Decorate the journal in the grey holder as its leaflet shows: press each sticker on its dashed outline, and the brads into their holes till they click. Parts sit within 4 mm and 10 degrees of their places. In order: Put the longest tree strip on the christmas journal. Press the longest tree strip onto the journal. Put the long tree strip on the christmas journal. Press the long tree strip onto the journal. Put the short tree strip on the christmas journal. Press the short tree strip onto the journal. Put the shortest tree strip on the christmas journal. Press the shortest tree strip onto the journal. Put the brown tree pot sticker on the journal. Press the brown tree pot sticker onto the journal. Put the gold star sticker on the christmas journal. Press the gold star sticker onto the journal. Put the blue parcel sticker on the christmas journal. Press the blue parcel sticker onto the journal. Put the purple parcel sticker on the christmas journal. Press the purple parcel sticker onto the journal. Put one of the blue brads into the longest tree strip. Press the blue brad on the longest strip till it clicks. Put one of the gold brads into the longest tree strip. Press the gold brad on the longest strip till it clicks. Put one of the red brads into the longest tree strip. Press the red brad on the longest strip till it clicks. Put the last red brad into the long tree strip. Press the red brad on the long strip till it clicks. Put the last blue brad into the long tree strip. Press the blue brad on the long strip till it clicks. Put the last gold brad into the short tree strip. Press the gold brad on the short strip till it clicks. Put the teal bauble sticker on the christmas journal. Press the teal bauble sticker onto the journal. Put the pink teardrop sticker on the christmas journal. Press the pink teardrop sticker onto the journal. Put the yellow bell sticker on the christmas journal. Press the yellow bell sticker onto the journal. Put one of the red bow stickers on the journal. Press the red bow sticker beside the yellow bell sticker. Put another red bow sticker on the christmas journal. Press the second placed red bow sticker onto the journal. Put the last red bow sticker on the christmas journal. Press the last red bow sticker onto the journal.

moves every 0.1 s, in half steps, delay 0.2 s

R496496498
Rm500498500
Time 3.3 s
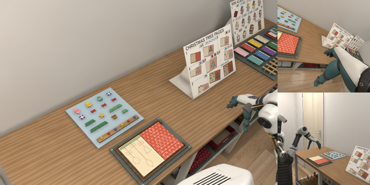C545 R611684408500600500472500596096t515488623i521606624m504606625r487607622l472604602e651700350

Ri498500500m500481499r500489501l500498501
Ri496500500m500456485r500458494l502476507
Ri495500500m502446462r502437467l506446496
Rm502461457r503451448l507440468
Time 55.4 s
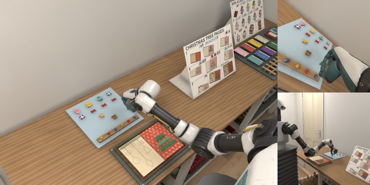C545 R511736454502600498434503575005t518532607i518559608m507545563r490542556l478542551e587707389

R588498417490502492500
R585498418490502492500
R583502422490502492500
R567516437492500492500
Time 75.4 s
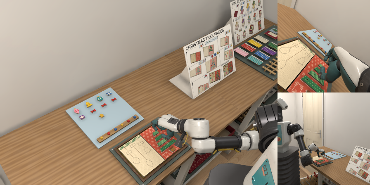C545 R541733419480597516424474560013t517527606i517566608m506543574r491540566l479539560e649702399

hold
R496496495
R490498501
R479500508499498497500
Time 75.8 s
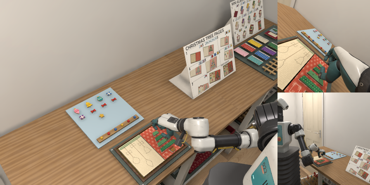C545 R541733420480597516424474560013t517527606i517566608m506543574r491540566l479539560e649702399

R458500519498498496500
R438496528497496493500
R415496540495496492500
R399496546494494491500
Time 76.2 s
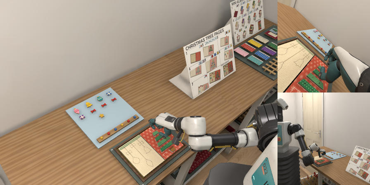C545 R537733422481597515423476559013t517527607i517566608m506543574r491540566l479539560e645703401

R392496551495494490500
R389496552495492490500
R389496552494494491500
R391496553494494491500
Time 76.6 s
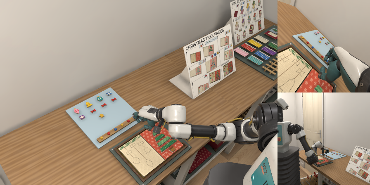C545 R516734432487599510419484557013t517527607i517566608m506543574r491540566l479539560e617709407

R391496553494494491500
R392496551495494490500
R394498551495494490500
R401500547495494492500
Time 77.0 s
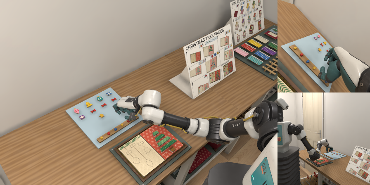C545 R494734443494600504416493554013t517527607i517566608m506543574r491540566l479539560e589707406

R422518537496496495500
R450538521498496496500
R478542510
R493532503
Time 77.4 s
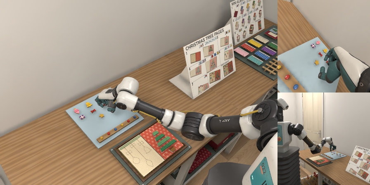C545 R476736452500600499414500551013t517527606i517566608m506543574r491540566l479539560e567697404

R503518499
R504506498
R502500497
hold
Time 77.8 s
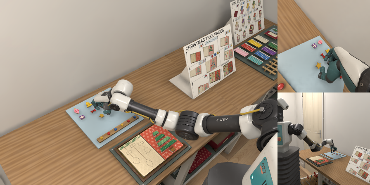C545 R474742453500600500413501550013t517527606i517566608m506543574r491540566l479539560e566697403

R501498498
hold
hold
hold
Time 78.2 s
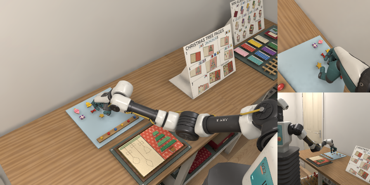C545 R474743453500600500413500550013t517527606i517566608m506543574r491540566l479539560e566697403

hold
R505494499
R507494497
hold
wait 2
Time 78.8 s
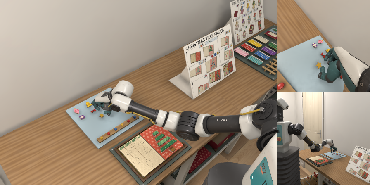C545 R475742453500600500413500550013t517527606i517566608m506543574r491540566l479539560e567697403

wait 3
R498506492
R494518487500502500500
R494526487
R496524491
R500520496
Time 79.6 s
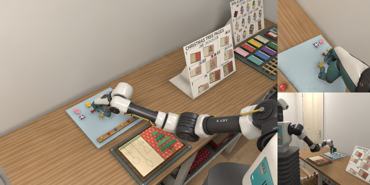C545 R474745452500600500414500551013t517527607i517566608m506543574r491540566l479539560e566698402

R502514497502500501500
hold
R502500497
hold
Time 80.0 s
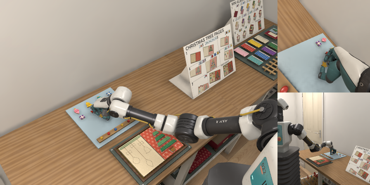C545 R474750451500600500414500551013t517527606i517566608m506543574r491540566l479539560e565698400

Rt500505500i500495500
R501496498
Ri500495500
Ri500495500
Rt500497500i501495500
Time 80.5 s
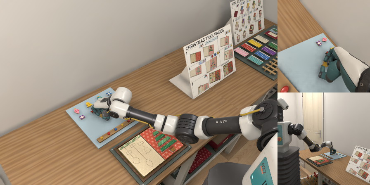C545 R474750451500600500414500551007t517531607i518562608m506543574r491540566l479539560e565698400

Ri500495500
Rt500500499i500499499
Rt501505498i501498498m500500498r500500499l500500498
Rt501507497i501496497m500500497r500500497l501500497
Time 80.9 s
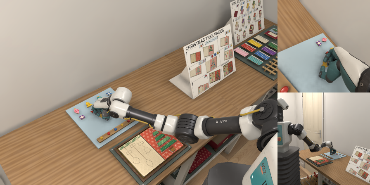C545 R473750451500600500414500551006t517529607i518558608m506543574r491540566l479539560e565698400

Rm500500497
Rt500505498i501493497m500500497r500500497l501501497
Rm500500497r499500497
Rm500500497l500500498
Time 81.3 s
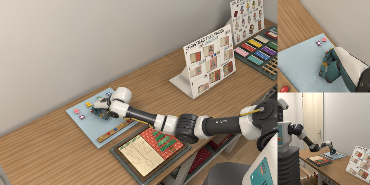C545 R474750451500600500414500551003t518533606i518559608m506543571r491540563l479539557e565698400

Rm500500497r500500497l500500498
hold
Rm500500497r500501497l500501498
R503492499
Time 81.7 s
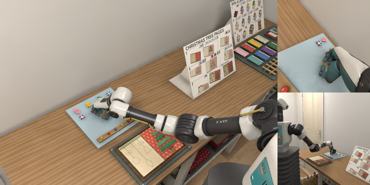C545 R474750451500600500414500551003t518533606i518559608m506544568r490540560l479540554e565698400

R503484499m500500497l500501498
R501468498t500503499i501494497m500501498r500501499
R502448497t500503498l500501499
R516434493498500499500m500501499r500501499
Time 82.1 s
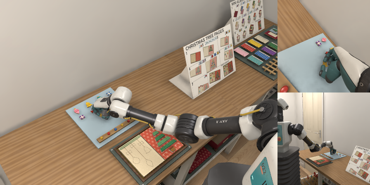C545 R474748451500600500414500551003t518533606i518559608m506544564r490541557l478541552e565698401

R539428486498500496500r499501499
R566444477497500493500
R589468470495500492500t500504498i501493496
R601488465495500490500
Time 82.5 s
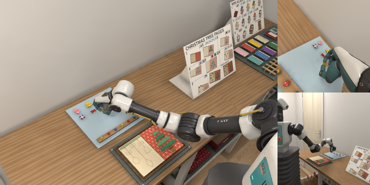C545 R477738450501600500414501551004t518533606i518559608m506545563r490542556l478542551e569699403

R602496466493500489500
R603498465493500489500
R603498465493500489500
R603498465493500489500
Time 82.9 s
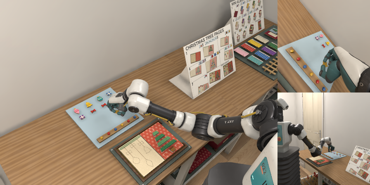C545 R498734443507600496414508551004t518533606i518559608m506545563r489542556l478542551e592705410

R602498466492500490500
R602498466494500491500
R602500466495500490500
R590512468495500490500
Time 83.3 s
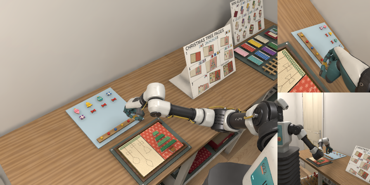C545 R518734437514599492415516551004t518533606i518559608m506545563r489542556l478542551e614698422

R561532476494500491500
R530540485
R510534492
R502520497
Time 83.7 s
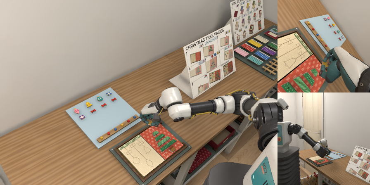C545 R534737432519598490416521550004t518533606i518559608m506545563r489542556l478542551e626687430

R498510499
hold
hold
hold
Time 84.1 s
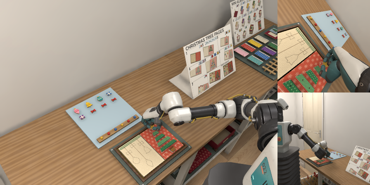C545 R535742431519597489416522550004t518533606i518559608m506545563r489542556l478542551e627692426

hold
hold
hold
R497500498
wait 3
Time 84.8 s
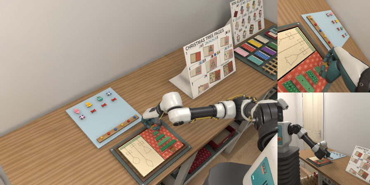C545 R535743431519597489416522550004t518533606i518559608m506545563r489542556l478542551e627692426

R499506497
R499512497
R499514497
R499510497t499503498i501494497
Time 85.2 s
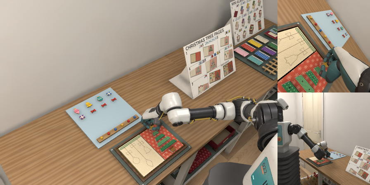C545 R535744431519597489416523550004t518533606i518559608m506545563r489542556l478542551e627694424

R499506497t500501499i501498499
Rt500499500i500501500
Rt500496501i499503500
Rt500495502i499504500
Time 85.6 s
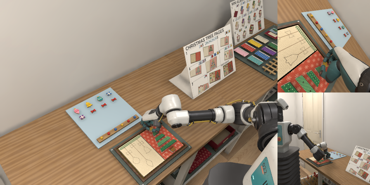C545 R535746431519597489416522550004t517533606i518559608m506545563r489542556l478542551e627696422

Rt500498500i499505500m500499502r500499502l500499501
Rm500499506r500499504l501498503
Ri500501500l500499502
R498496499m500500505l500500502
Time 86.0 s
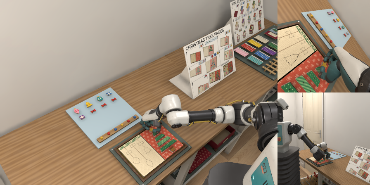C545 R535746431519597489416522550010t517529607i518564608m506544564r490542557l478541552e627696422

R501488498r500500502l500500502
R504480498m500500502
R518482497m500500503r500500502l500500502
R531490495m500500503r500500502
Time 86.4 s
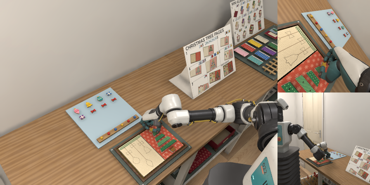C545 R535745431519597489416522550009t517529607i518564608m506544570r490541561l478540555e627695423

R526504495m500500503r500500502l501500502
R510512495r500500502l501500502
R500510496r500500502
Ri500501500l500500501
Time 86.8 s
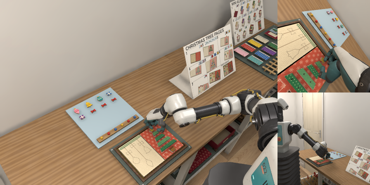C545 R540744431519597489416522550009t517529607i518564608m506544573r490541563l478540557e631686430

Rr500499501
Rl500499501
Rr500499501
R499498497i499502502
R499488497l501500501
R492474505t500496500i499507502
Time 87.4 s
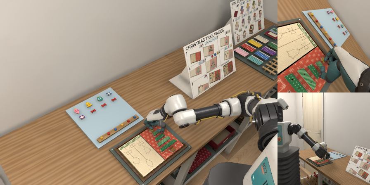C545 R539745431519598489416522550009t517530607i518563607m506544574r490540566l478539559e632687428

R478460513500502500500i499506500
R457458532502508501500i500503499
R433470553505512503500i500499499
R415484570504514505500
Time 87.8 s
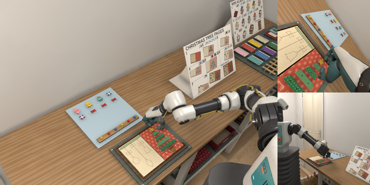C545 R536739434519598489417522552016t518526607i517570608m506544574r490540566l479539560e628682433

R413494578504516505500
R420496585507518504500
R431498591507520504500
R442498598509520505500
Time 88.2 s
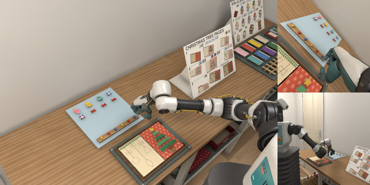C545 R521737447515598489422519560015t518526607i517568608m506544574r490540566l479539560e615694426

R456496607509522505500
R474496613510524506500
R493496615509524508500
R515498614509524508500
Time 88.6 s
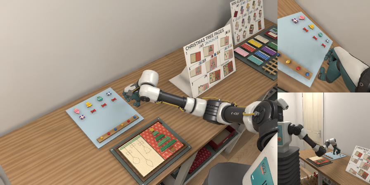C545 R509737470510599491433513573015t518526607i517568608m506544574r490540566l479539560e594695423

R534496614510524506500
R553496609509522505500
R565494601509520505500
R577494593509520505500
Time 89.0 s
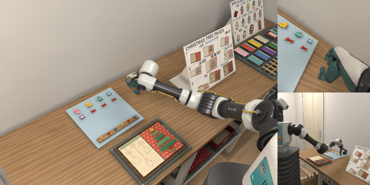C545 R514737493505600495445507583015t518526607i517568608m506544574r490540566l479539560e591689428

R584496586507518504500
R583496576507516504500
R573494561505512503500
R556494543503510502500
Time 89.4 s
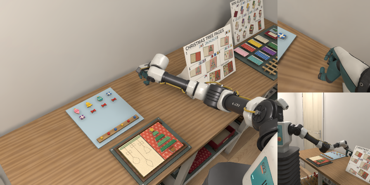C545 R529737511502600499455502589015t517526607i517568608m506544574r490540566l479539560e599683434

R537494527
R523496512502504501500
hold
R504496498
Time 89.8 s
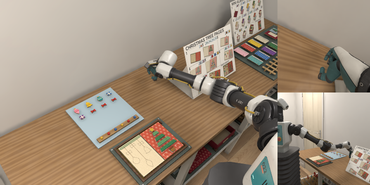C545 R537737518501600500459500591015t518526607i517568608m506544574r490540566l479539560e603680436

hold
hold
hold
hold
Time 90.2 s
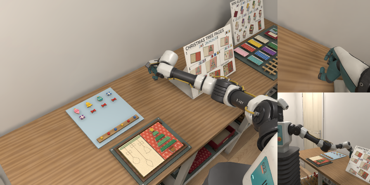C545 R538737518500600500460500592015t518526607i517568608m506544574r490540566l479539560e604680437

R503496495
hold
hold
R502494497
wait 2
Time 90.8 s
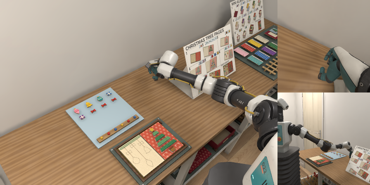C545 R538737518500600500460500592015t518526607i517568608m506544574r490540566l479539560e605680437

B500500501
B500499510
B499497525
B498495542
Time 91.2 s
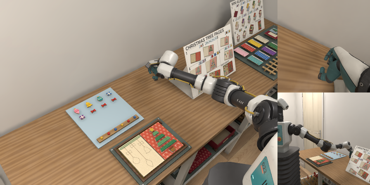C545 R536737517500600500459500591015t517526607i517568608m506544574r490540566l479539560e603679437

B498493555
B498492561
B498493561
B498493558
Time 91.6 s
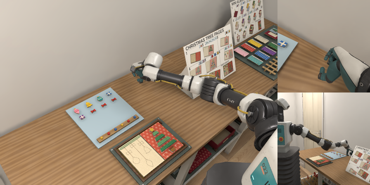C545 R508737507500600500445500584015t517526607i517568608m506544574r490540566l479539560e587679438

B498495546
B499497530
B500498513
hold
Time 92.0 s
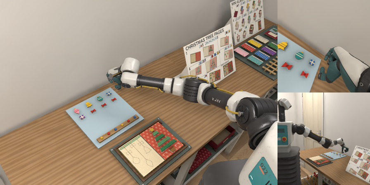C545 R483737493500600500434500575015t517526607i517568608m506544574r490540566l479539560e572680436

hold
hold
hold
hold
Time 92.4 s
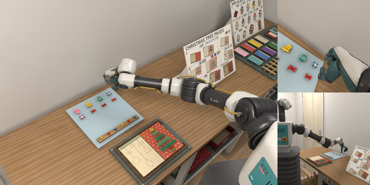C545 R483737493500600500434500575015t517526607i517568608m506544574r490540566l479539560e571679436

R500498497
R497502497500498500500
R499514496
R502526496
R502524496
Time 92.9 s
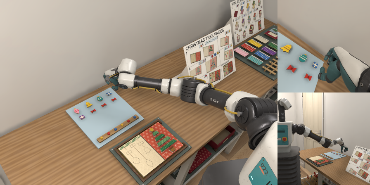C545 R482737493500600500433500574015t517526607i517568608m506544574r490540566l479539560e569680434

R502514499
R502504499
hold
hold
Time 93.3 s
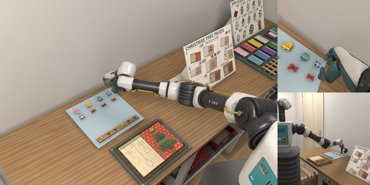C545 R482742493500600500433500574015t517526607i517568608m506544574r490540566l479539560e568682432

hold
hold
R496508490
R491518484
R491524484
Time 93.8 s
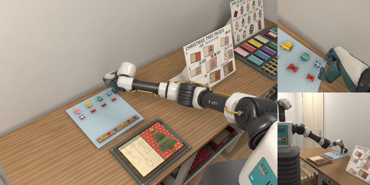C545 R482743492500600500433500574015t517526607i517568608m506544574r490540566l479539560e567683431

R495522491
R500520494
R503514497
R503506497
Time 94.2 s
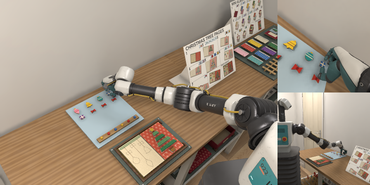C545 R480749491500600500433500574015t517526607i517568608m506544574r490540566l479539560e563686427

hold
hold
Rt500505500i501495500
hold
Ri500495500
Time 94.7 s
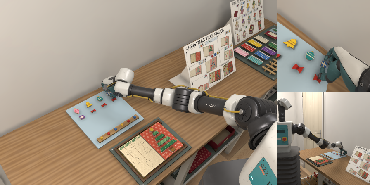C545 R480750491500600500433500574016t517525607i517568608m506544574r490540566l479539560e562686427

Ri500495500
Rt500497500i501495500
Rt500498500i500499500
Rt500501499i500499499l500500499
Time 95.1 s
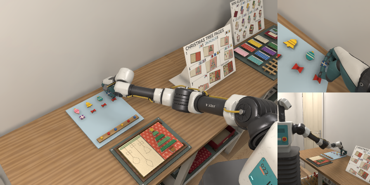C545 R480750491501600500433500574008t517530607i518562608m506544574r490540566l479539560e562686427

Rt500504498i500497497m500500497r500500497l500500497
Rt500506498i501495497
Rm500500497r500500497l501500497
Rt500503499m500500497r500500497l501501498
Rt500503498m500500497l501501498
